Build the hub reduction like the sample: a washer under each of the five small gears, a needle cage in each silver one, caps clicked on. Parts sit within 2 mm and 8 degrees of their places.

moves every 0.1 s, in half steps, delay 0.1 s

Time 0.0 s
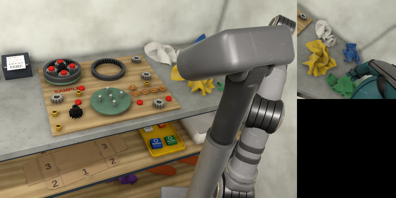C539 R607628475500600500499500600080t513490603i518589604m503590605e583610381

hold
R501500502m500499500
Ri498500500m500484499
Ri496500500m500463488
Ri496500500m501452468
Ri497500500m502463463
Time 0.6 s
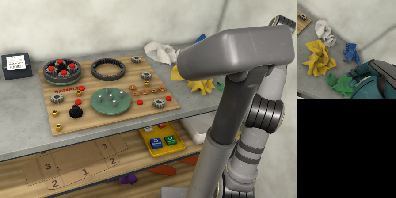C539 R607628475500600500499500600069t513490603i515589604m504554594e583610381

Rm502483472
hold
Rm500498494
Rm500500496
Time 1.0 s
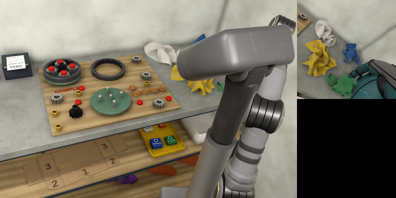C539 R607628475500600500499500600060t513489603i513589604m505537566e583610381

B504501504
B513504513
Rm500500499 B526509526
B539514539
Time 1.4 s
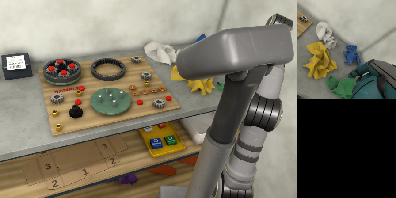C539 R601628480500600500495500600061t513489603i513589604m505537563e580610386

B549518550
B556521557
B560523560
B560523560
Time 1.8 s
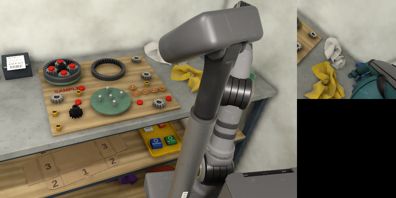C539 R571628504500600500480500598061t513489603i513589604m505537562e565610408

B556522558
B550519552
B541515542
B530510530
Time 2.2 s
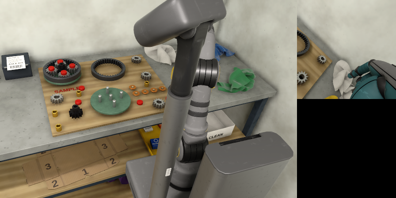C539 R539629523500600500465500594061t513489603i513589604m505537562e548610426

B517505517
hold
hold
hold
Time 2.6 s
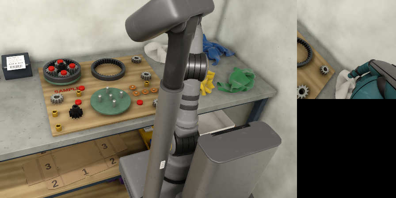C539 R533628525500600500463500593061t513489603i513589604m505537562e545610429

hold
hold
R502518496500496500500t500505501i500495501
R507540488500492500500t500509500i499490499
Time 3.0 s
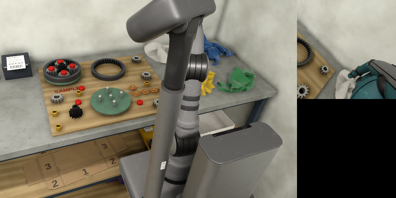C539 R533629525500600500462500593059t513490603i513588604m505537562e545610429

R511570481500488500500t500512496i500488494
R514590474500486500500t500513489i500486487
R513606472500486500500t500512487i500489488
R513612472501486502500t500508492i500498497
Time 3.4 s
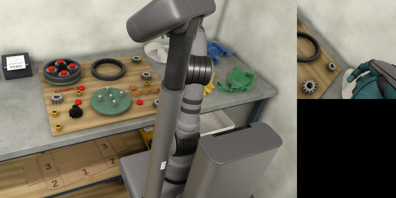C539 R535643521500600500455500589034t513507596i513569594m505537562e547609422

R510612476501486502500t500506499i500495499m500500499
R509608482500484500500t500499499i500500498m499500500
R507604486500484500500t500501499i500499499m500499500
R507600488500484500500t500509497i501493499m500500498
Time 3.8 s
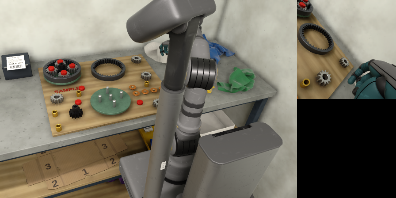C539 R536662517499600501447499585029t513510593i513568592m505536562e548608419

R504598492500486500500t500501499i500498499m501500500
R504594495500486500500t500505499i501492496m500500499
R502590499500486500500t500496499i500504499m500500501
R502584499500486500500m500500501
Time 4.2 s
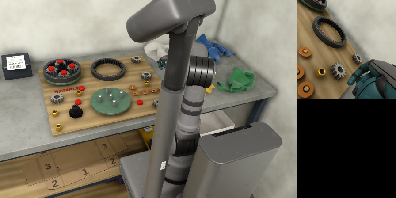C539 R537679516499600501440499580022t513515591i514562590m505536561e547609423

R500574500501488502500
R500560500501492502500
R501536502
R500516500500498500500
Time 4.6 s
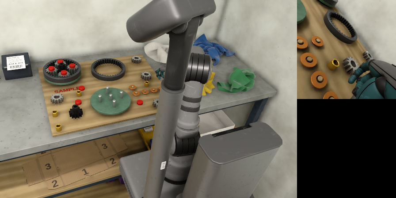C539 R537690516498600502436498576028t513511590i513567591m505536562e547609427

hold
R500500500
hold
R501502502
R502510506
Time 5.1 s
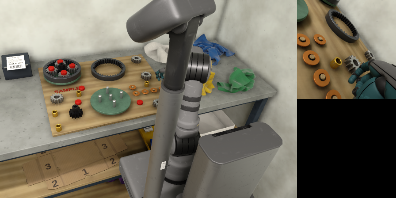C539 R537691516498600501435498576028t513511590i513567591m505536562e546610428

R503522508
R503530508
R502536503
R501532502
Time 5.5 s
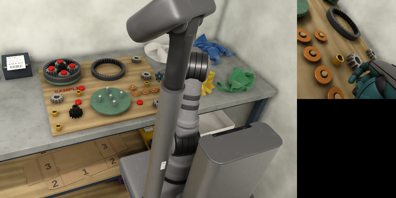C539 R537695517498600501435498576028t513511590i513567591m505536562e546611431

R500526500
hold
R500506500
hold
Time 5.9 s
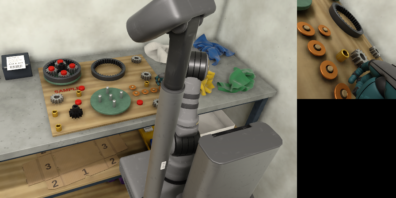C539 R537699517498600501435498576028t513511590i513567591m505536562e546611433

Rt500502500i500497500
Rt500505500i500495500
hold
Ri500495500
Rt501502500i501495500
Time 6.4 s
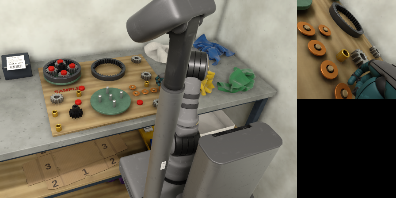C539 R537699517498600501435498576022t513515590i514563591m505536562e546611433

Ri501495500
Rt500502500i500495500
Rt500503500i500495500
Rt499500500i500499500
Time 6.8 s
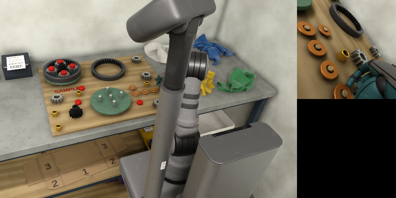C539 R537699517498600501435498576018t514517591i514558592m505536562e546611433

Rt500502499i500497499m500500499
R501502502t500505498i501495497m500500497
Rt500506498i501494497
Rm500500497
Rm500500497
hold
Rm500500497
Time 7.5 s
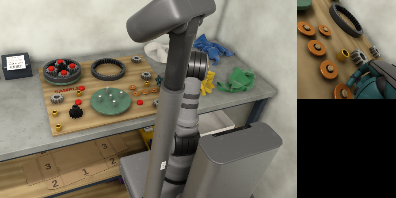C539 R537699517499600501435498576017t514518591i514559592m505537557e546611433

hold
hold
R500494500m500500498
R498482501
R498464501500498500500
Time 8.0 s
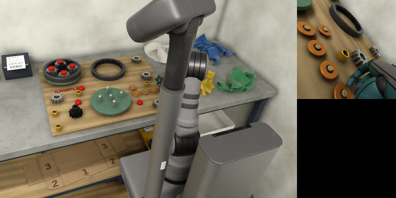C539 R537698517499600501435498576017t514518591i514559592m505537554e546611432

R494444499500496500500m500501498
R481422489500494500500
R458410477500492500500
R430418460500492500500
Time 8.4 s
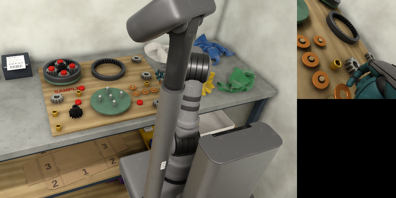C539 R534686515499600502433498574017t514518591i514559592m505538553e547609426

R408438449500490500500
R392464440500490500500
R387482439500490500500
R385494437500490500500
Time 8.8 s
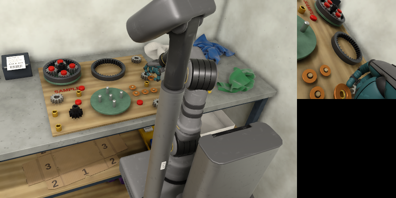C539 R519678507499600502429498570017t514518591i514559592m505538553e548608417

R385498437498490501500
R391502438498490501500
R399506443498490501500
R419510456500492500500
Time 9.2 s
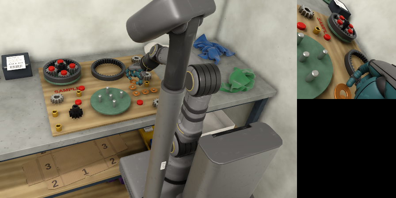C539 R497678495499600501425498566017t514518591i514559592m505538553e548608411

R440512468500494500500
R466508482
hold
hold
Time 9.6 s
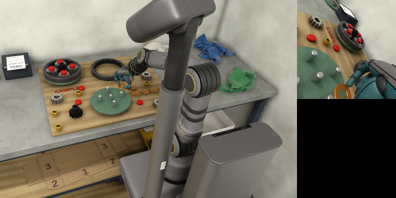C539 R489680490499600501423498564017t514518591i514559592m505538553e548608411

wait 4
R502500503
hold
hold
hold
R501512502
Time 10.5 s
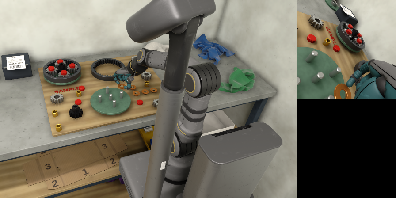C539 R489680491499600501423498564017t514518591i514559592m505538553e548608411

R501524502
R501532502
R501534502
R501526502
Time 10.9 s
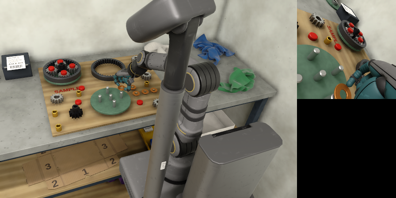C539 R489684491499600501423498564017t514518591i514559592m505538553e547608412

R501518502
R501512502
R500510500
hold
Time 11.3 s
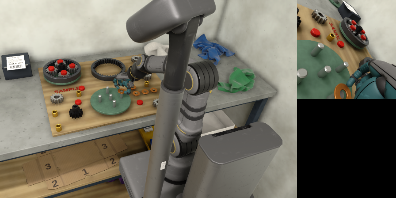C539 R490687491499600501423498564017t514518591i514559592m505538553e547608413

hold
hold
hold
R499512503497500502500
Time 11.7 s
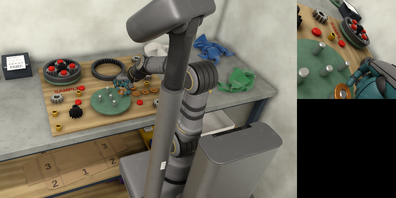C539 R489688491499600501423498564017t514518591i514559592m505538553e546608414

R501526504494500506500
R502536503493500507500
R502536503
R501524502497500502500
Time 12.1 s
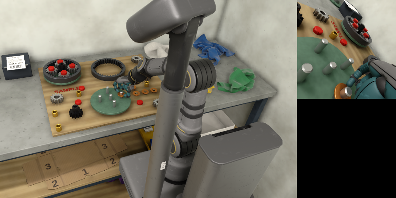C539 R489693491495600498423498564017t514518591i514559592m505538553e545608417

R501514502
hold
hold
hold
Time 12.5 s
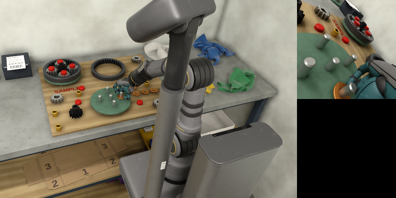C539 R489694491495600497423498564017t514518591i514559592m505538552e545608418

Rt500503498i501494498
Rt500501500i500498500
Rt500499500i500501500
Rt500498500
Rt500497500i500503500
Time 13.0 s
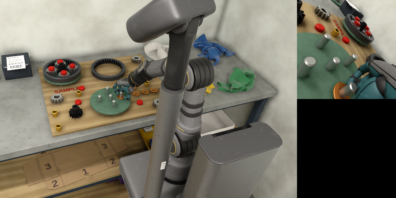C539 R489694491495600497423498564018t514518591i514559592m505538552e545608418

Rt500497500i500503500
Rt499495500i499507500m500500502
Rm500498504
Rm500500506
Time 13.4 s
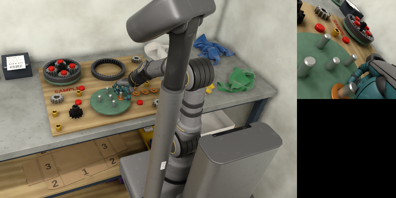C539 R489694491495600497423498564024t513513591i514564592m505537553e545608418

Rm500498507
R501496502m500501509
R501476502m500501509
R505456504500498500500
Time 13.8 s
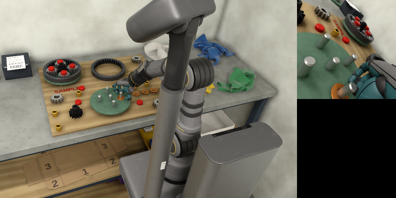C539 R489693491495600497423498564027t513512591i513567592m505536564e545608417

R527442518502496499500m499500500
R555444538502492499500t500499500i500501500m500500497
R585460558503488498500
R603482570503484498500m500500498
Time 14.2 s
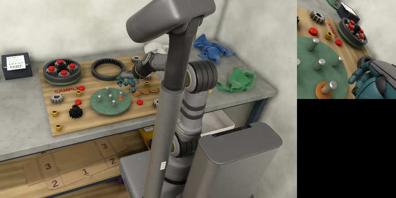C539 R497684496496600498420498560028t513511591i513567592m505537563e547608415

R605508574503482498500
R596526568503482498500
R571542548503486498500
R543548529503488498500
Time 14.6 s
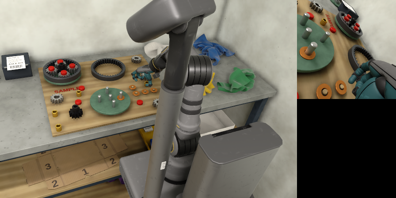C539 R514687507497600500415498552029t513511591i513567592m505537563e545609425

R519536514
hold
hold
hold
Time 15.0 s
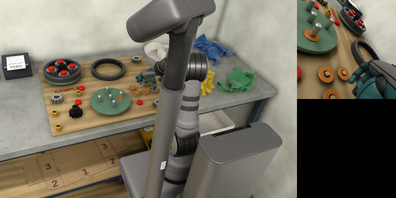C539 R516692509498600501413498549029t513511591i513567592m505537563e544610429

hold
R500500500
hold
R499500498
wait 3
R501516502
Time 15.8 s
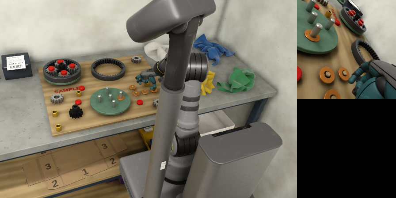C539 R516692508498600501413498549029t513511591i513567592m505537563e544610428

R503534501
R502542499
R502538499
R500524500
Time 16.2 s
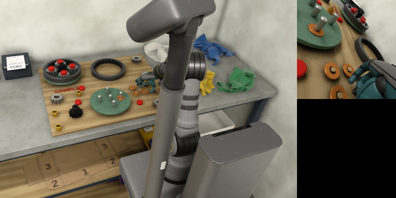C539 R516698508498600501413498549029t513511591i513567592m505537563e543611431

hold
hold
Rt500503500i500497500
Rt501506500i501495500
hold
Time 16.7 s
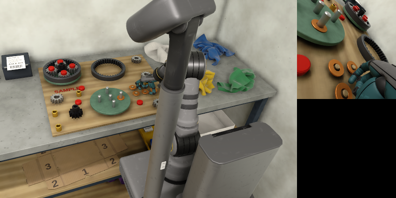C539 R516699508498600501413498549027t513512591i513566592m505537563e543611432

Ri501495500
Ri500495500
Rt500501500i500495500
Rt499496500i500495500
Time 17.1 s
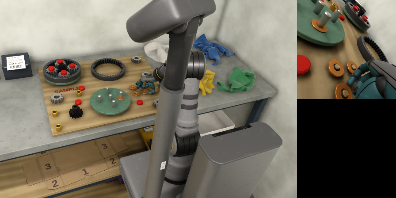C539 R516699508498600501413498549019t514517591i514560592m505537563e543611432

Rt500498500i500499500
Rt500502499i500498499m500500499
Rt500504499i500497498m500500497
hold
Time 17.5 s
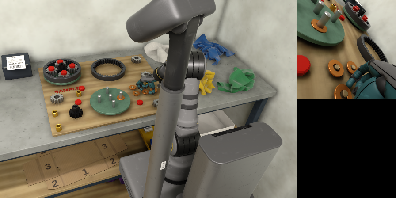C539 R516699508498600501413498549018t513516591i514558591m505537561e543611432

Rt501504499i501495499m500500497
Rt501504499m500500497
Rt500505499i501493498
Ri501492497m500500497
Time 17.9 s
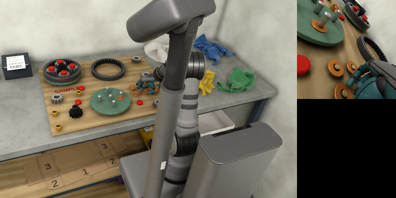C539 R516699508498600501413498549017t514517591i514558592m505537557e543611432

hold
hold
R500494500t499506498m500500498
R500482500
R498464501502498499500
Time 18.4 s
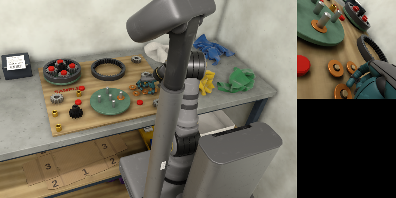C539 R516699508498600501413498549017t514517591i514558592m505537555e543611431

R493444497502496499500m500501498
R477426487500492500500
R453414474500490500500
R426424458500490500500
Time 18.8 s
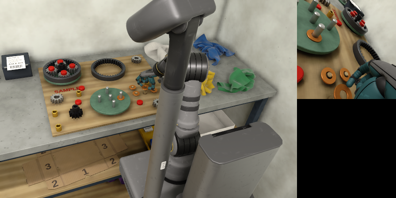C539 R514689507498600501412498547018t514517591i514558592m505538553e545609425

R404446444500488500500
R394472436498488501500
R390488434498488501500
R393498437498488501500
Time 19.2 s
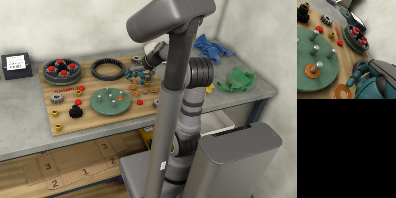C539 R498680497498600501409498540018t514517591i514558592m505538553e546608418

R400504442500488500500
R420510453500490500500
R442512464
R467510479498496501500
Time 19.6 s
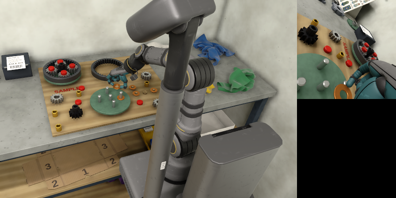C539 R481681488499600501406498534018t514517591i514558592m505538553e544608417

R486504493
hold
hold
hold
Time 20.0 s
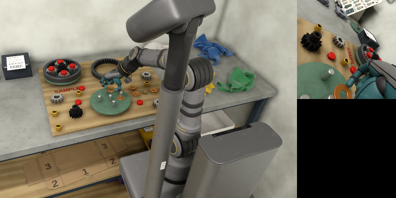C539 R478681486498600500406498533018t514517591i514558592m505538553e544608418

hold
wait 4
R500510500494500502500
R500522500489500502500
R500532500486500505500
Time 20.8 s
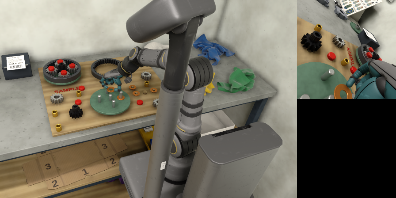C539 R478683486497600498406498533018t514517591i514558592m505538553e543608419

R501532502486500505500
R501526502
R501518502
R501512502
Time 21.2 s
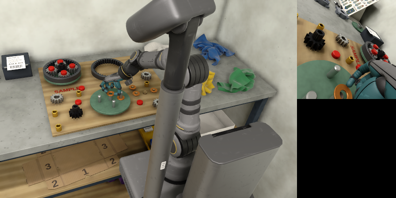C539 R478688486496600492406499533018t514517591i514558592m505538553e541609422

R501508502
R501506502
hold
hold
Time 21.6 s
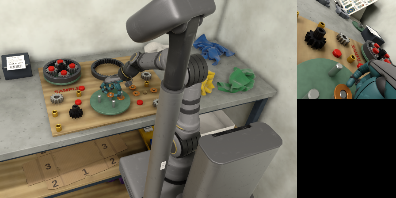C539 R478689486495600492406498533018t514518591i514558592m505538553e541609423

R501512502496500501500
R501524502492500503500
R502532503489500502500
R501530502
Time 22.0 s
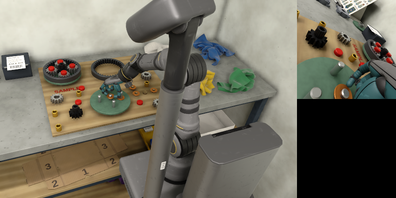C539 R478692485494599488406499533018t514518591i514558592m505538553e540609425

R501520502
hold
hold
hold
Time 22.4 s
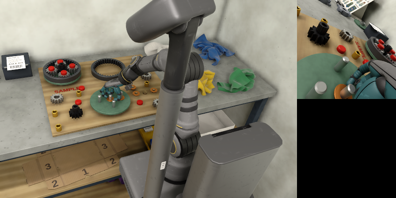C539 R478695485494599487406499533018t514518591i514558592m505538553e539610427

Rt499504498i501494498
Rt500501499i500498499
Rt500499500i500501500
Rt500498500
Rt500497500i500502500
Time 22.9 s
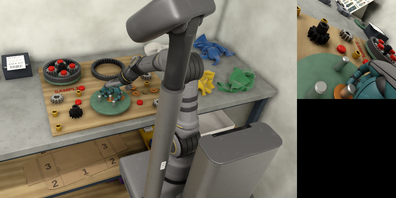C539 R478695486494599487406499533019t514517591i514559592m505538553e539610427

Rt499495500i499506500m500499503
Ri499507500m500499506
Rm500498506
Rt500499499m500500506
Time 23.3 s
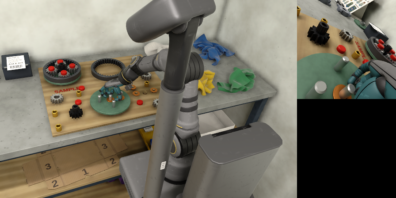C539 R478695486494599487406499533026t513512591i513565592m505537557e539610427

Rm500500505
R500496500
R501480502m500500504
R503460505
